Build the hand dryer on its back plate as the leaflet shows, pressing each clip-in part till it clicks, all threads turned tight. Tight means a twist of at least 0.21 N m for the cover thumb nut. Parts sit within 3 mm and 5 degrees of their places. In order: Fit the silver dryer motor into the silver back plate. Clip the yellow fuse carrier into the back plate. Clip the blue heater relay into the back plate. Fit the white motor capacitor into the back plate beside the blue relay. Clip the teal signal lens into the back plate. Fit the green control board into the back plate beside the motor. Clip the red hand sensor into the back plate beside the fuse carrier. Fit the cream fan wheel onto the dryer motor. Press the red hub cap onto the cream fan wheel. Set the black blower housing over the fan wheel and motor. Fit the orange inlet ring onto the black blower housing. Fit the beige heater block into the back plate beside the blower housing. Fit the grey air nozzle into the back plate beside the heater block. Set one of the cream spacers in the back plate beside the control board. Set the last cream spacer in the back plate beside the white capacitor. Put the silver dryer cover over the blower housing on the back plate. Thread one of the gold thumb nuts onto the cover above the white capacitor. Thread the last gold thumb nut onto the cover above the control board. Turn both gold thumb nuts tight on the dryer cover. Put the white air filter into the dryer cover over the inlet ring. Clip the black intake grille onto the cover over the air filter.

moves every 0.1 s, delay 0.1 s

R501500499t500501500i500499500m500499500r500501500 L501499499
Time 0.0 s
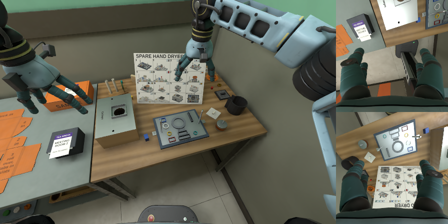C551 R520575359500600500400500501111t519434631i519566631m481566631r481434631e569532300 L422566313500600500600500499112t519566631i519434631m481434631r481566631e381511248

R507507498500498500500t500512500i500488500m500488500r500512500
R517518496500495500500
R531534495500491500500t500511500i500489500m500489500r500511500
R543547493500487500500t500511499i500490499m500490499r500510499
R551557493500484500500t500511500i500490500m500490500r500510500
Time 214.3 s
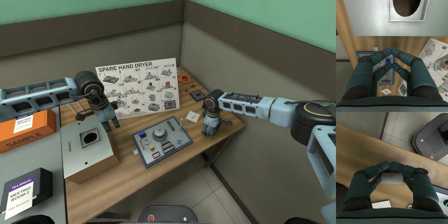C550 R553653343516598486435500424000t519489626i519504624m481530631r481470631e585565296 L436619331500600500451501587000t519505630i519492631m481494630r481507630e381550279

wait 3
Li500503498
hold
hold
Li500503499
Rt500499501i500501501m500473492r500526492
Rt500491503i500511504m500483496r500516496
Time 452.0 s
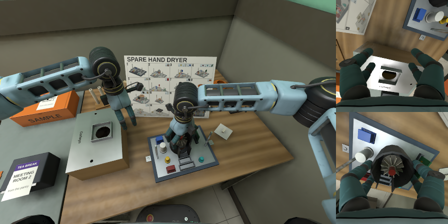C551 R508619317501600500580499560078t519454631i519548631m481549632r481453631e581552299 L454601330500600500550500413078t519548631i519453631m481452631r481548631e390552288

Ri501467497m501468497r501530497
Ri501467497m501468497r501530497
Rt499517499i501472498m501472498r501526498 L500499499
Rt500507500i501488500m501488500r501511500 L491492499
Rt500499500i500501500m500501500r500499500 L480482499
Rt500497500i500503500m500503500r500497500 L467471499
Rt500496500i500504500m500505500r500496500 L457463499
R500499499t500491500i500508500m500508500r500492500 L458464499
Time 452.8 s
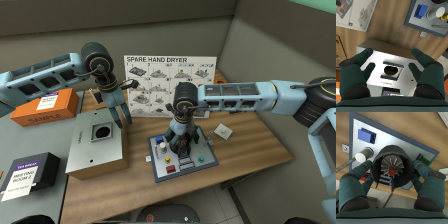C551 R508620317501600500580499560084t519451631i519551631m481551631r481450631e580552299 L447596330500600500550500413078t519548631i519453631m481452631r481548631e385549284

R500498499 L465470499
R501490499t500495500i500504500m500503500r500495500 L478480499
R502481499500499501500t500499500 L489489499
R506469501i500499500
R512460504500499500500
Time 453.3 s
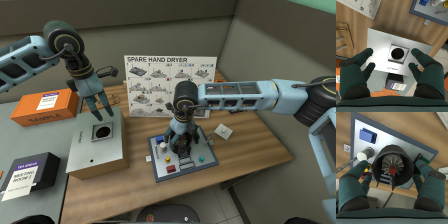C551 R508616317501600500580500560098t519443631i519557631m481557631r481443631e582550299 L436586330500600500549500413078t519548631i519453631m481452631r481548631e382547279

R521455510499499499500
R530454515
R537456521498498499500
R540458525
R541459528
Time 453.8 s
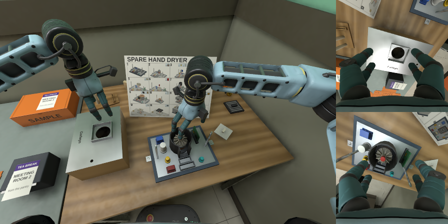C551 R517599323501600499579500561097t519443631i519556631m481557631r481443631e589543294 L436586330500600500550500413078t519548631i519453631m481452631r481548631e382547279

R540460530500499499500
R538460532
R536460534
R533460536501500500500
R531459537502500501500
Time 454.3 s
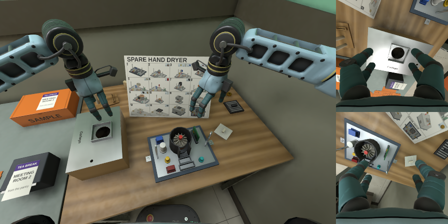C551 R533583335501600498578500562097t519443631i519556631m481557631r481443631e593538291 L436586330500600500550500413078t519548631i519453631m481452631r481548631e381547279

R528459538503501501500
R525459538503501501500
R520464534503501501500
R515470528503501501500
R509480518
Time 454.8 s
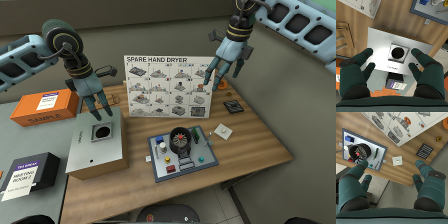C551 R543568350499600500579500562097t519443631i519556631m481557631r481443631e589533292 L436586330500600500550500413078t519548631i519453631m481452631r481548631e381547279

hold
R502496503
hold
hold
hold
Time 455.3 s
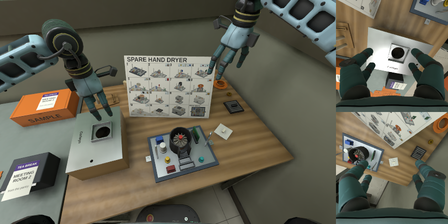C551 R545564354499600502579500561097t519443631i519556631m481557631r481443631e587532293 L436586330500600500550500413078t519548631i519453631m481452631r481548631e381547279

B502499501
B508496505
B519492511
B531488518
L502501503500500500500 B541484523
B547481527
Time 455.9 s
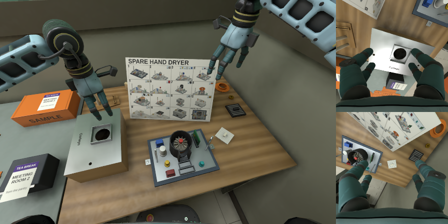C550 R545564355499600503579499561097t519443631i519556631m481557631r481443631e588532298 L436586331500600500550500413078t519548631i519453631m481452631r481548631e382547282

B550479528
B550480528
B547481526
B540484523
B531487519
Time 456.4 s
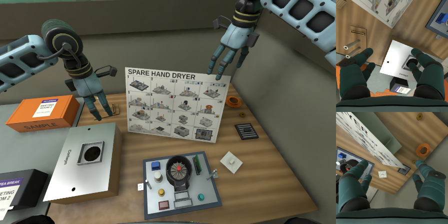C551 R545564354499600502579500561097t519443631i519556631m481557631r481443631e587532295 L436586330500600500550500413078t519548631i519453631m481452631r481548631e381547279

B521492512
hold
hold
hold
hold
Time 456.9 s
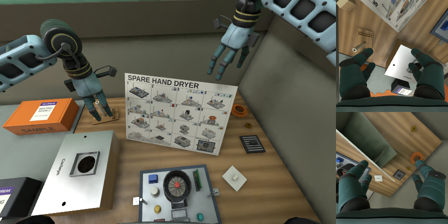C551 R545564354499600502579499561097t519443631i519556631m481557631r481443631e588532292 L436586329500600500550500413078t519548631i519453631m481452631r481548631e381547278

hold
hold
hold
L500499498
hold
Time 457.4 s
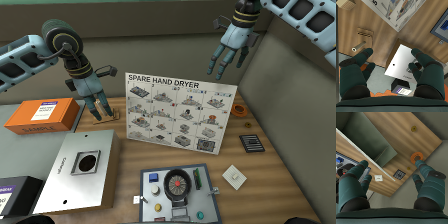C551 R545564354499600502579500561097t519443631i519556631m481557631r481443631e587532292 L436586330500600500550500413078t519548631i519453631m481452631r481548631e381547278

hold
hold
hold
R510504509t500513500i500488500m500489500r500511500
R520508518500500501500
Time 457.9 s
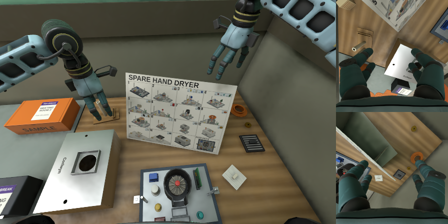C551 R545564354499600502579499561096t519443631i519556631m481557631r481443631e587532293 L436586330500600500550500413078t519548631i519453631m481452631r481548631e381547279

R532519525500499501500t500512500i500489500m500489500r500511500
R538529527500498501500i500496500m500497500r500504500
R542539523500497500500i500496500m500496500r500504500
R543545519500496499500m500496500r500504500
R542549514500495499500
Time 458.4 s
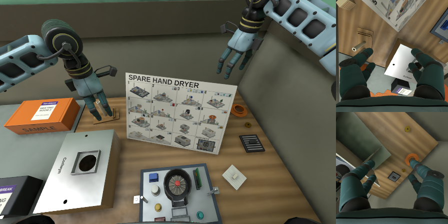C551 R557574364497600501578501563070t519457631i519544631m481546632r481455631e588537294 L436586330500600500550500413078t519548631i519453631m481452631r481548631e381547279

R541551510500495499500t500504500i500495500m500496500r500504500
R540552507500494499500t500512499i500483499m500484499r500516499
R538553505500494499500t500499500i500500499m500499500r500500499
R537553503501494499500t500496500i500504500r500497500
R536554502501494499500m500507500r500493500
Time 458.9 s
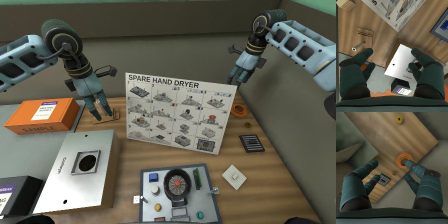C551 R573594368498600500573501569057t519462631i519536631m481537631r481464631e592546293 L436586330500600500550500413078t519548631i519453631m481452631r481548631e381547279

R535554501500494499500
R534555500500494499500
R532555499500494499500
R530553499500494499500
R524546498
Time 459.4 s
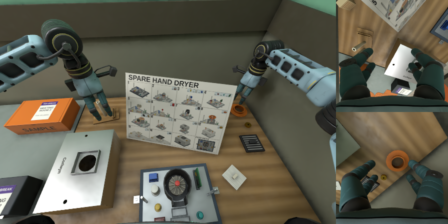C551 R587616369499600500567501574067t519458631i519542631m481542631r481459631e592555292 L436586330500600500550500413078t519548631i519453631m481452631r481548631e381547279

R518536498500497499500
R510522498
R505511498
R501503498
hold
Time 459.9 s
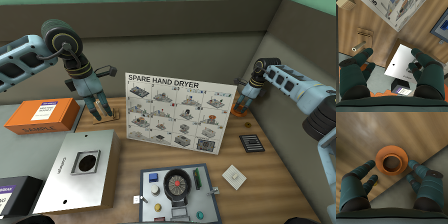C551 R593628369500600500564500577067t519458631i519542631m481542631r481458631e590560293 L436586330500600500550500413078t519548631i519453631m481452631r481548631e381547279

hold
hold
hold
R499499498
hold
hold
R499499498
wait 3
R498507499
R497515500501499500500
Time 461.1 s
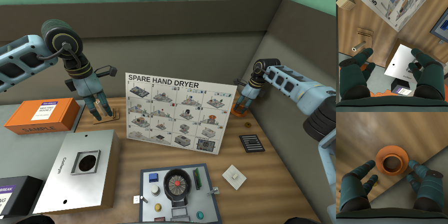C551 R593628369500600500564500577067t519458631i519542631m481542631r481458631e590560293 L436586330500600500550500413078t519548631i519453631m481452631r481548631e381547279

R497520500
R498519500
R499513499
hold
hold
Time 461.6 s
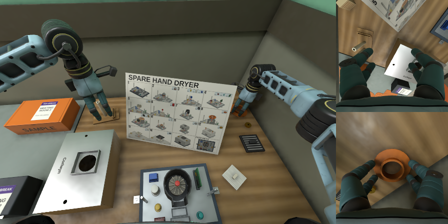C551 R592635369500600500564500577067t519458631i519542631m481542631r481458631e588563294 L436586330500600500550500413078t519548631i519453631m481452631r481548631e381547279

hold
R500499498
hold
Rt500505500i500496500m500496500r500505500
R501499498
Rt500505500i500495500m500496500r500505500
Rt500504500i500494500m500494500r500506500
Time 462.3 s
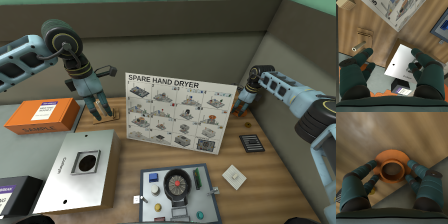C551 R592635369500600500564500577059t519463631i519538631m481539631r481462631e588563294 L436586330500600500550500413078t519548631i519453631m481452631r481548631e381547279

Rt500517497i500474495m500474495r500526495
Rt500506500i500491499m500491499r500509499
Rt500496500i500504500m500504500r500495500
Rt500492502i500510501m500510501r500490501
Rt500493501i500510501m500509501r500491501
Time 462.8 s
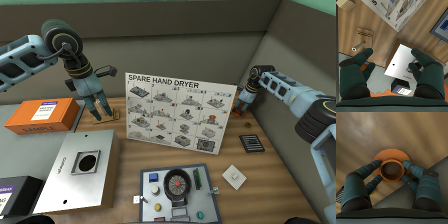C551 R592635369500600500564500577051t519466631i519533631m481533631r481467631e588563294 L436586330500600500550500413078t519548631i519453631m481452631r481548631e381547279

Rt500498500i500504500m500504500r500496500
Rt500508500i500492500m500492500r500508500
Rt500502499i500496499m500496499r500504499
Rt500506499i500490499m500490499r500510499
Rt500505500i500495500m500495500r500505500
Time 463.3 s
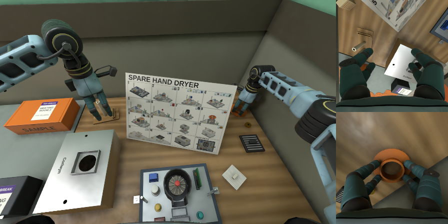C551 R592635369500600500564500577048t519467631i519532631m481531631r481468631e588563294 L436586330500600500550500413078t519548631i519453631m481452631r481548631e381547279

Rt500505500i500495500m500495500r500505500
Rt500500501i500500501m500500501r500500501
Rt500503499i500493499m500493499r500507499
Rt500508498i500486497m500486497r500513497
Rt500511497i500482495m500482495r500517495
hold
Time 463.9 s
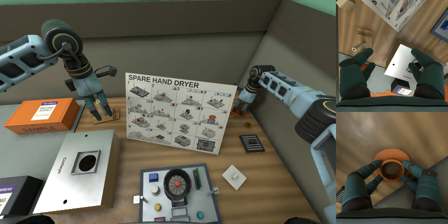C551 R592635369500600500564500577039t519472631i519528631m481527631r481472631e588563294 L436586330500600500550500413078t519548631i519453631m481452631r481548631e381547279

Rm500485496
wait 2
R497484496500500501500
R493467494
R485447489
R479434485500501500500
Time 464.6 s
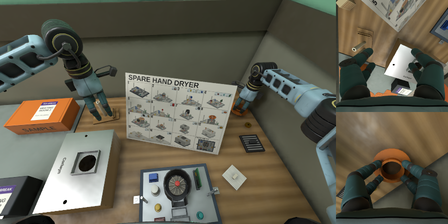C551 R590628368499600501563500577039t519472630i519527631m481527631r481473631e592559292 L436586330500600500550500413078t519548631i519453631m481452631r481548631e381547278

R474426481
R472423480
R472423480e510468491
R472422480
R471422480
